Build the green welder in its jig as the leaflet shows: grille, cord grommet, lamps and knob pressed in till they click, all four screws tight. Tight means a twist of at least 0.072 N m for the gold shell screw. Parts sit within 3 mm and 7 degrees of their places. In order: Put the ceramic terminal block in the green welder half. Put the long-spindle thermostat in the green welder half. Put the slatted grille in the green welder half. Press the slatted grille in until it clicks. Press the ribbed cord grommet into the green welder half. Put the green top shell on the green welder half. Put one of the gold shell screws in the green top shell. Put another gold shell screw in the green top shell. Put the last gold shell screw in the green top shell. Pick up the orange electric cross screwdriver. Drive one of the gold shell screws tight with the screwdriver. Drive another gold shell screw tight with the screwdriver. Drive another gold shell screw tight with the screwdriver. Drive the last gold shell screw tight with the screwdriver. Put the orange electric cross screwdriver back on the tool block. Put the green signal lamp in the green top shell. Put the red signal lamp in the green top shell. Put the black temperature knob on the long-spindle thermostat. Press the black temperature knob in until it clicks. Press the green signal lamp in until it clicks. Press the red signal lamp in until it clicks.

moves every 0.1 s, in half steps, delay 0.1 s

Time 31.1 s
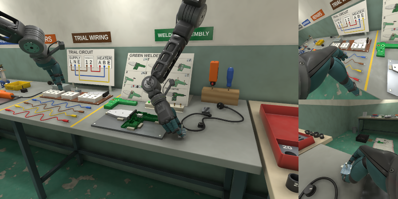C521 R526594405557582492486500401019t515523624i515570625m507543573r490541565e545486462 L402551439514599506537501407096t515512623i521394624m504394625r487393622e353451358

R498472502500512500500m500500497r500500497e546494503
R495476503500524500500i502485497m500500497r500500497e554492502
R495480505500534500500m500500497r500500497
R493480507500536500500
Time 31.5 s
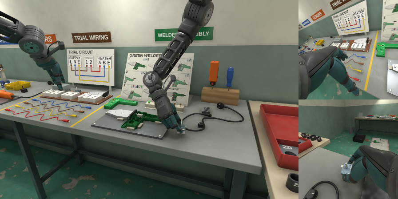C521 R526589405556582487477500403018t515523624i515569625m507544569r490541561e554485463 L402551439514599506537501407096t515512623i521394624m504394625r487393622e353451358

R489480508500538500500m500500497r500501497
R486482510498538500500
R486484510498538500500m500500497
R484484510500538500500m500501498r500501499
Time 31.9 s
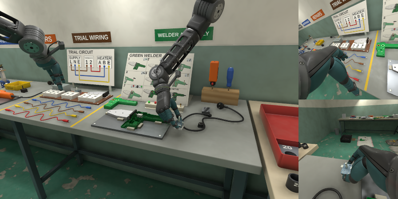C521 R523585407550582472451500413018t515523624i516569625m507544565r490542557e564481463 L402551439514599506537501407096t515512623i521394624m504394625r487393622e353451359

R484486510500538500500
R484488510500538500500
R484488512500538500500
R484488512500538500500
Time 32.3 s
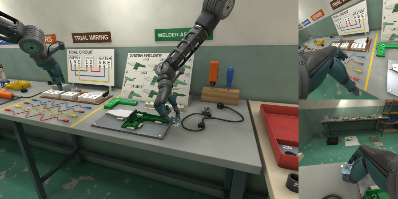C521 R520582408542582461431500427018t515523624i516569625m507544564r490542556e573479462 L402551439514599506537501407096t515512623i521394624m504394625r487393622e353451359

R482490513500538502500
R482492511500540502500
R482492509500538500500
R484492512500538500500
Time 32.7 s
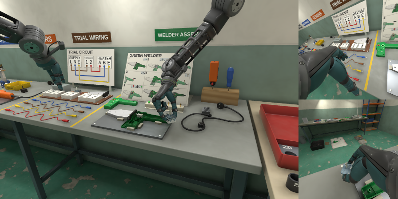C521 R515580411527582450412500453019t515523624i516569625m507544563r490542556e582477458 L402551439514599506537501407096t515512623i521394624m504394625r487393622e353451359

R482492511500538500500
R484492512500538500500t503516497m500501499r499501499
R482492511500538500500
R482494511500538500500
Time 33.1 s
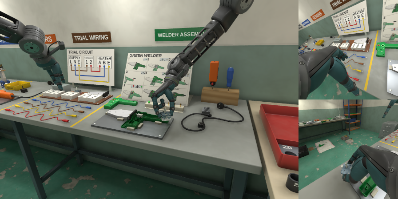C521 R511578413512582444402500479019t515523624i516569625m507545563r490543556e589475454 L402551438514599506537501407096t515512623i521394624m504394625r487393622e353451359

R484496510500538502500
R482494509500538502500
R484496510500538500500
R482496511500538500500
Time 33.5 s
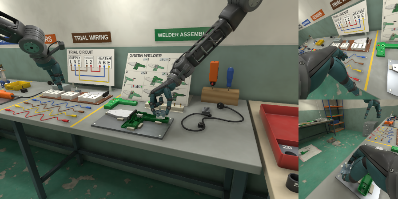C521 R507577415496582443400500507019t516523624i516570625m507545563r489543555e594474449 L402551438514599506537501407096t515512623i521394624m504394625r487393622e353451359

R482496509500540500500
R482496509500540500500
R482496509500538500500
R480496509502538500500
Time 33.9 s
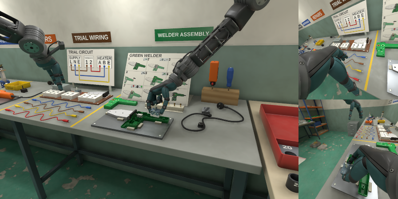C521 R503576418482582446405500532019t516523624i516570625m507545563r489543555e598474443 L402551439514599506537501407096t515512623i521394624m504394625r487393622e353451359

R482498509502538500500
R482498509500538500500
R482498509500538500500
R480498509500538500500
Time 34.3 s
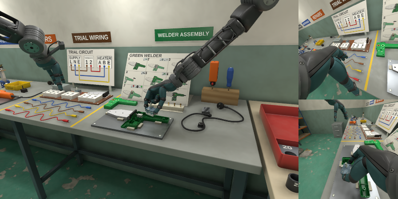C521 R499576420466582454420500560019t516523624i516570625m507545563r489543555e600476434 L402551438514599506537501407096t515512623i521394624m504394625r487393622e353451359

R481500507500538500500
R481500507502538502500
R483500507502538500500t501516496
R483502507500538500500
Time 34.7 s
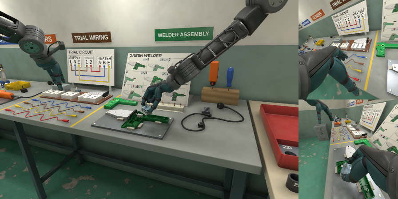C521 R495576422456582464437500578019t516523624i516570625m507545563r489543555e600480424 L402551439514599506537501407096t515512623i521394624m504394625r487393622e353451359

R480502509500538500500
R481504505500538500500e479522468
R481504505500538500500e474524470
R481506507500538500500e471524465
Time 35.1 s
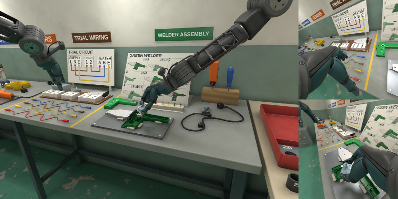C521 R490576425447582480464500593019t516524624i516570625m507545563r489543555e597484416 L402551438514599506537501407096t515512623i521394624m504394625r487393622e353451358

R481506505500540500500e469526463
R483508505500540500500
R483510505502538500500
R483512505502538498500
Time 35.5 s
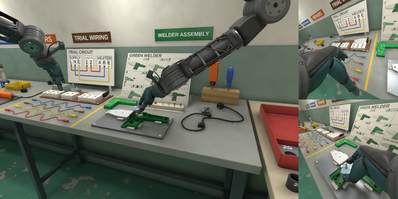C521 R486578427443582496493500600019t516524624i516570625m507545563r489543555e590489409 L402552438514599506537501407096t515512623i521394624m504394625r487393622e353451358

R484514502500538498500
R488516502500538500500
R492520501500536500500
R494522499500532500500
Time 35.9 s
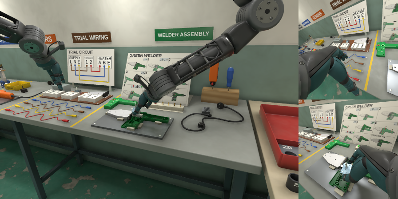C521 R483581428444582512521499598019t516524624i516570625m507545563r489543555e581494400 L402551439513599506537501407096t515512623i521394624m504394625r487393622e353451359

R496526499500524500500
R498532500500512500500
R500528500500504498500
hold
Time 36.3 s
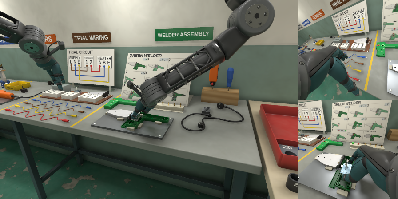C521 R482587428447582522537500593019t516524624i516570625m507545563r489543555e572497396 L402551439513599506537501407096t515512623i521394624m504394625r487393622e353451358

R500502500
hold
hold
R500502500495500503500
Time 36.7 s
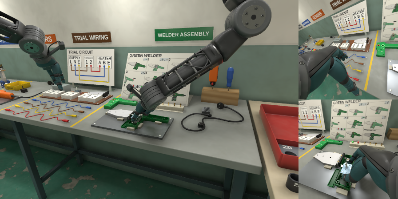C521 R482588429448582522538499593019t516524624i516570625m507545563r489543555e571498395 L402551439514599506537501407096t515512623i521394624m504394625r487393622e353451358

R500504500491500505500
R500504502491500505500t500516496
R500504502491500505500
R500504500491498505500e510498514
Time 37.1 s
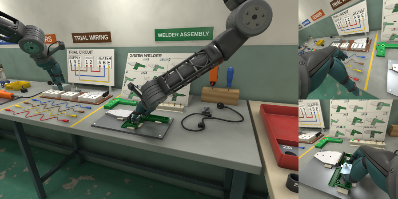C521 R482589428445582518538505592019t515524624i516570625m507545563r489543555e572497396 L402551439514599506537501407096t515512623i521394624m504394625r487393622e353451359

R502504500491498505500
hold
hold
hold
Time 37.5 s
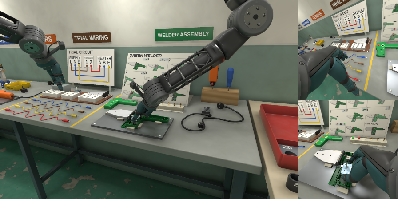C521 R482590428443581513537511592019t514524624i516570625m507545563r489543555e573497398 L402551439514599506537501407096t515512623i521394624m504394625r487393622e353451358

hold
R500500502498502502500
R502500502498504502500
R502500500
hold
